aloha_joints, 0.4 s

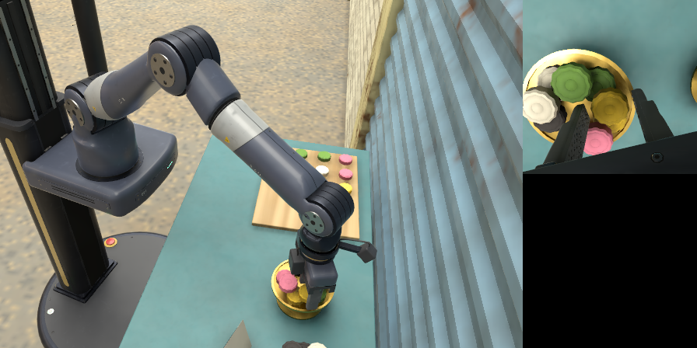R joints 17 60 51 0 69 -47, 639 -173 82, 0 0 -100, 50 -87 0, 47. Torso joints 490. Base. Camera 699 -669 792, -25 71 -65, 93 37 5
[0.292, 1.047, 0.885, 0.005, 1.210, -0.818, 0.43, 0.490, 0.000, 0.000, 0.000]

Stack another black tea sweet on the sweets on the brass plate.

[0.275, 0.953, 0.901, 0.005, 1.289, -0.800, 0.44, 0.490, 0.000, 0.000, 0.000]
